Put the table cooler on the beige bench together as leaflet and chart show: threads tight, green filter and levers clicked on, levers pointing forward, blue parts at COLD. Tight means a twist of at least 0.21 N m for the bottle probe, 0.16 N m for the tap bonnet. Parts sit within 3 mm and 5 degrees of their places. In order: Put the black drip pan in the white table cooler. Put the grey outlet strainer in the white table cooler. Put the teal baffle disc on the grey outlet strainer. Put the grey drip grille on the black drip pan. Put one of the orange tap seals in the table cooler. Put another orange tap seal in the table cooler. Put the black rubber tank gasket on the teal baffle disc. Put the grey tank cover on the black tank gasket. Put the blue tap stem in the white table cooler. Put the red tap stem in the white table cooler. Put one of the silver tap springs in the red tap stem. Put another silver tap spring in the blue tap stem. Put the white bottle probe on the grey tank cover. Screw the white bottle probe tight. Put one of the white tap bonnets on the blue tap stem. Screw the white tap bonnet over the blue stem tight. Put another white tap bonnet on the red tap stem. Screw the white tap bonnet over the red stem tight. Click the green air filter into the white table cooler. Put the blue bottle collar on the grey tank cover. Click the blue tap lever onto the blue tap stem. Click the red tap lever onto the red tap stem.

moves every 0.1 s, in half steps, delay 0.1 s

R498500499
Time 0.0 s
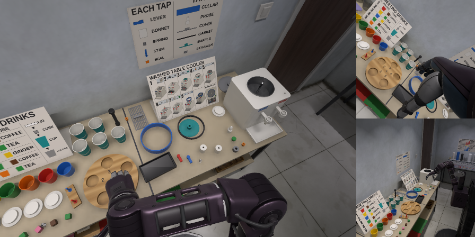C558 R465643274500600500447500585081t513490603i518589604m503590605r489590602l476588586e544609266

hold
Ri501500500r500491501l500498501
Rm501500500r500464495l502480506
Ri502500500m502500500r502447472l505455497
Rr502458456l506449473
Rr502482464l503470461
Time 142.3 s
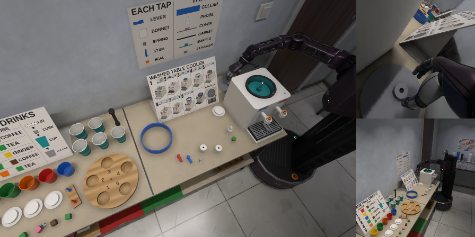C558 R600734476500600500409500459053t513506605i520572606m505572605r492533556l482533551e685677499

R500498497500500500500
hold
hold
R498522499
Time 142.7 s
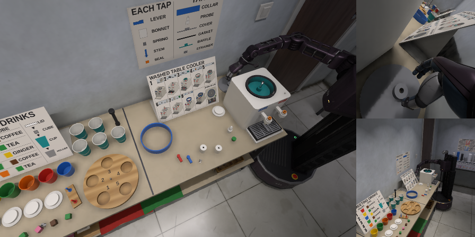C558 R599734476500600500409500459053t513506605i520572606m505572605r492533556l482533551e684678498

R498546499
R498558499
R500552500500500500500
R501538498
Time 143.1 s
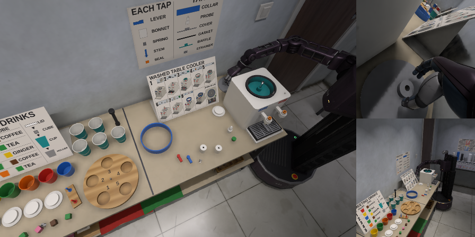C558 R599743476500600500409500459053t513506605i520572606m505572605r492533556l482533551e683682497

R501524498
R500512497
hold
hold
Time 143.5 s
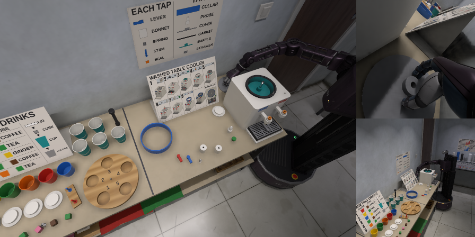C558 R599747476500600500409500459053t513506605i520572606m505572605r492533556l482533551e683686496

hold
Rt500504500i500497500m500495500
hold
Rt500504500i500496500m500495500
Rt500504500i500496500m500495500
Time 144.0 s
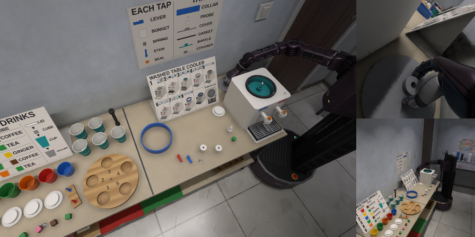C558 R599747476500600500409500459047t513509605i520570606m505568605r492533556l482533551e683686496

Rt500504500i500496500m500495500
Rt500504500i500495500m500495500
Rt500504500i500495500m500495500
Rt500504500i500494500m500495500
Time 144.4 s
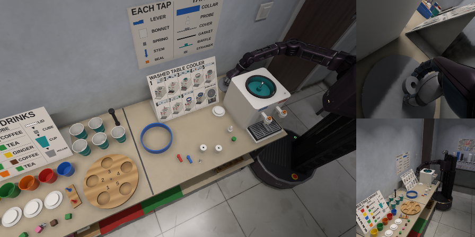C558 R599747476500600500409500459037t513514605i520564606m505562605r492533556l482533551e683686496

Rt500505500i500494500m500495500
Rt500499500i500494500m500499500
Rt500506499i500497499m500497499r500500499l500500499
Rt501515497i499494498m500494497r500500498l500500498
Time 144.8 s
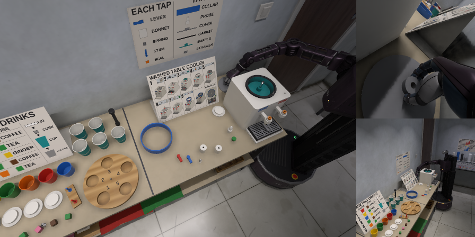C558 R599747476500600500409500459033t513514605i520559606m505559606r492533556l482533551e683686496

Rt501522495i499492498m500492497r500500497l501500498
Rm500492497l501500498
Ri499490498m500491497r500500498l501500498
Rt502520495i499489497m500490497r500500498
Rr500500498l500500498
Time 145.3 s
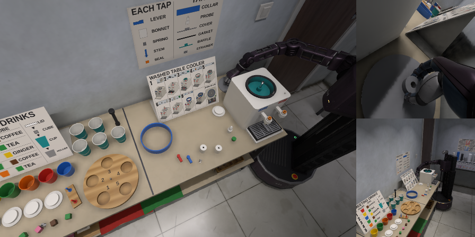C558 R599747476500600500409500459030t513517605i520559606m506558605r492533552l483533547e683686496

hold
Rt502521495m499490497r500500498l500500498
Rt502522494r500500498
R501490498i498489497r500500498l500501498
R501476498t502523494r500501498
R501454498
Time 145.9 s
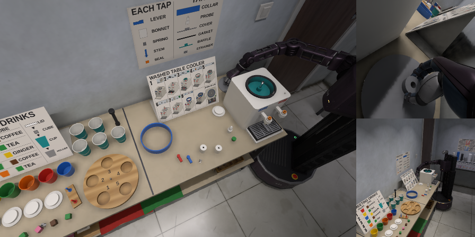C558 R599747476500600500409500459029t513517605i521559605m505558605r492533549l482533544e683686496

R502430497500502500500e504456511
R502406497500506500500e506440512
R502390497501510498500e508436509
R500382497500512500500m500490496r499501499l500501499e509432504
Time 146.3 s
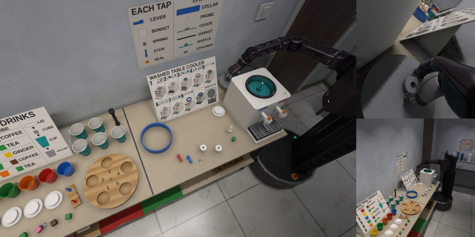C558 R599734476500600500408500461029t513517605i520559605m505558605r492534548l482534544e684678498

R500380497500512500500
R501380498500510500500
R502380497500510500500
R502378494500512500500r500502500e504436485
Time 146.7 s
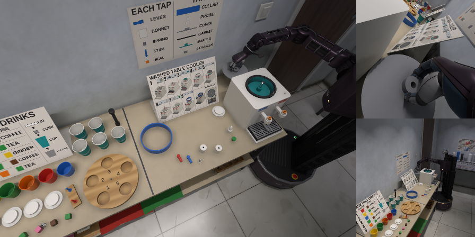C558 R599710476500600500405500469029t513517605i520559605m505558605r491535547l482535543e686665498

R505382486500514500500e505434481
R511386473500516500500e504434478
R520392455500516500500e507438478
R527408432501518498500e511436473
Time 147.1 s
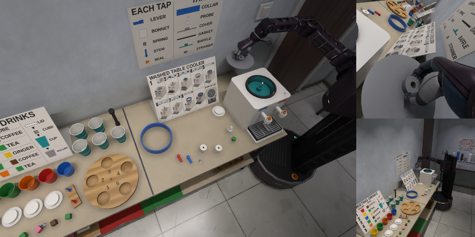C558 R600689475500600500403500477029t513517605i520559605m505558605r491536547l482535543e687652495

R534432413501520498500e513440473
R539456399500520500500e512444471
R543476392500518500500
R544490390500516500500
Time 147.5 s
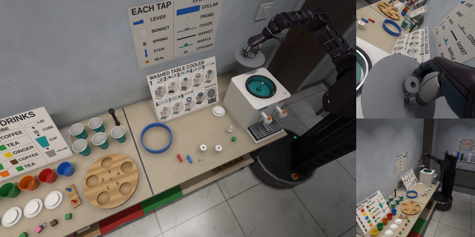C558 R606672458500600500400500491029t513517605i520559605m505558605r491537547l482535543e689639490

R545498388500516500500
R546502387500518500500
R545504388500518500500e493458437
R536518410500514500500e491468446
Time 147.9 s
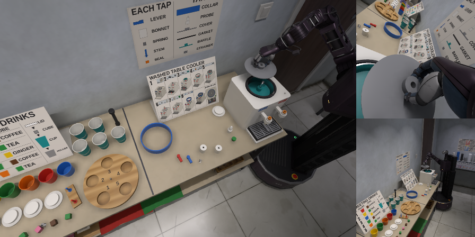C558 R615671436500600500400499503029t513517605i520559605m505558605r491537547l482535543e689631481

R520542447498508499500e489492472
R507546480498504499500
R501528498
hold
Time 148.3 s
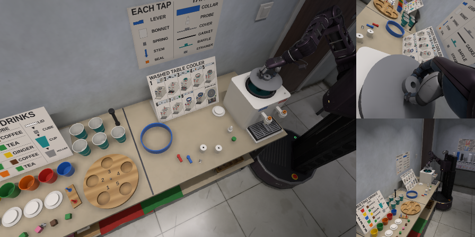C558 R620678424500600500401500511029t513517605i520559605m505558605r491537547l482535543e687628474

hold
hold
R498504499
R497510498
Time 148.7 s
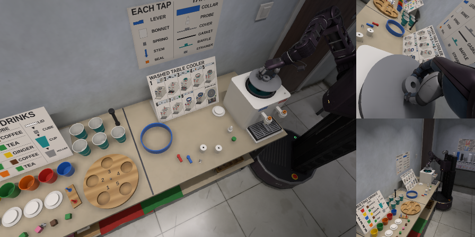C558 R620679424500600500401500511029t513517605i520559605m505558605r491537547l482535543e687628474

R498512496
R500512497
R501510498
R501512498
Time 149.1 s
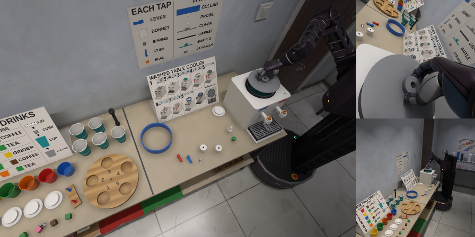C558 R619681424500600500401500511029t513517605i520559605m505558605r491537547l482535543e686629474

R501518498
R501524498
R500528497
R501530496
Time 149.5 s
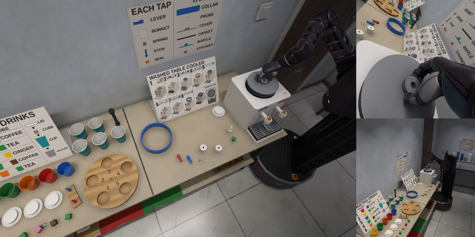C558 R619685424500600500401500511029t513517605i520559605m505558605r491537547l482535543e685630474

R502524497
R502516497
hold
hold
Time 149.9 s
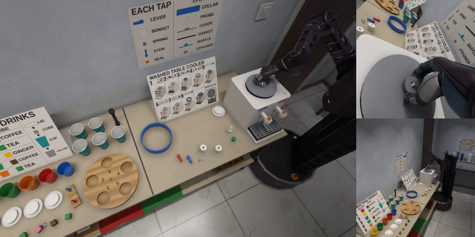C558 R619690424500600500401500511029t513517605i520559605m505558605r491537547l482535543e683632475

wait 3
R501500496
hold
hold
Rt501512498i499494499m500495499
Rt500499500i500499500m500499500
Rt500498500i500502500m500502500
Rt500496500i500504500m500504500
Rt500491500i500511500m500512500r500500501l500500501
Rt500491500m500513500r500498505l501498503
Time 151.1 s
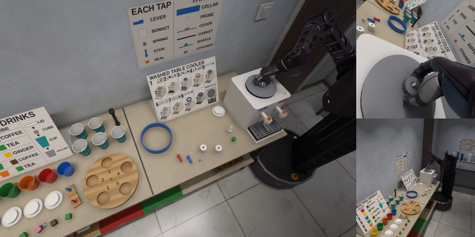C558 R619690423500600500401500511035t513514605i520561605m505560605r491537547l482535543e683632474

R501500498t500496500m500512499r500499503l500499503
Rm500508499r500498505l501498503
Rt500502500m500503500r500499504l500499504
Ri500499500r500499504l500499504
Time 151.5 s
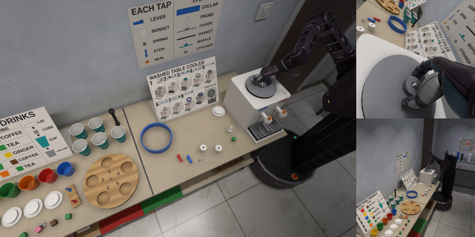C558 R619690423500600500401500511053t513507605i520571606m505575605r491535551l482533546e683632474

Rt500509499i499496499m500494500r500500501l500500502
Rt501516498i499492499m500490499r500500498l501501499
Rt501520497i499491499m500489498
R501498498t500493500i500504500m500501500r500500501l500500501
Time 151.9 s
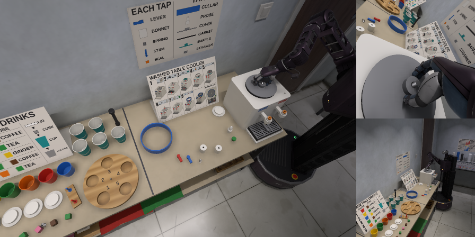C558 R619690423500600500401500511041t513515604i520567605m505570605r492534554l482533549e683632474

R500488497t500488501i501507501
R497476498t500487501i501507501
R500458497t500495500i500502500r500500501
R501446498t500501500e515478494
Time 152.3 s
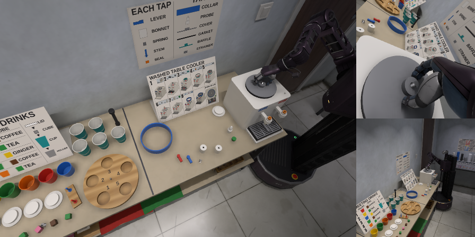C558 R619688423500600500401500511050t513507605i520570606m505570605r492534555l482533550e684632474

R502458497t500502500
hold
hold
hold
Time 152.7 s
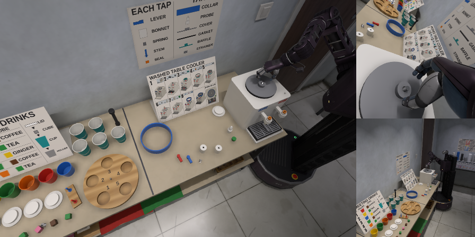C558 R619681423500600500401500511050t513508605i520570605m505571605r492534555l482533550e686629474

hold
R501500498
Rt500498500i499503501m500496499
Rt500493500i497509501m499483492
Rt500486500i495513500m499472477
Rt500486499i495512499m500473465
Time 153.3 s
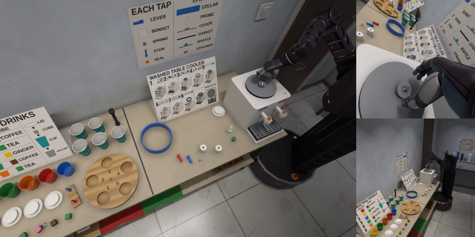C558 R619681423500600500401500511051t512505605i519575606m505564602r492534555l482533550e686629474

Rt500489498i496509498m500484472
Rm500495483
Rm501498494
Rm501500496
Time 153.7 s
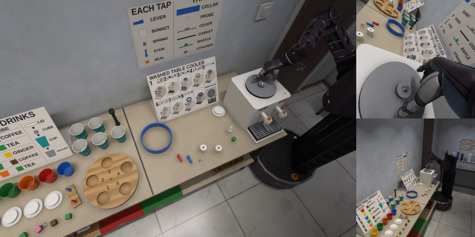C558 R619681423500600500401500511059t512490604i513588604m504537567r492534555l482533550e686629474

R501496498t500505501i500495501
R501480498t500511501i500489501
R501466498t500515501i500485501
R502470497t500512500i500487500
